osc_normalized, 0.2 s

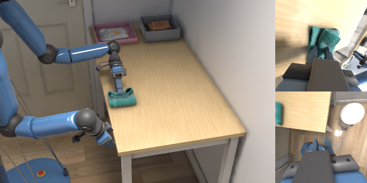R 448 -279 81, 37 33 -87, 31 -92 -22, 23. L 552 103 31, 2 -64 -76, 0 -76 64, 28. Base. Camera 350 -1309 1093, 16 79 -60, 98 -21 0

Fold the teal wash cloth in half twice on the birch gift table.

[0.000, 0.000, 0.000, 0.000, 0.000, 0.000, 0.50, 0.002, 0.005, 0.008, 0.000, 0.000, 0.000, 0.40, 0.000, 0.000, 0.000]
